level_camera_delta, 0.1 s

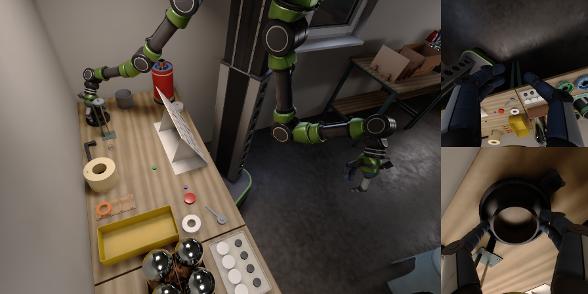R -638 1001 1085, 0 100 0, 28 0 96, 84, tips 0 -51 146, 12 50 147, -12 50 147. L 563 687 484, 0 100 0, -3 0 -100, 32, tips 0 25 145, 12 -24 146, -12 -24 146. Base. Camera 1041, 8 74 67, 99 -11 0

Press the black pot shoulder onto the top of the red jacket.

R500504500501500500501t500500500i500501500m500500500 L500500500500500500500t500500500i500500500m500501500 B500500500
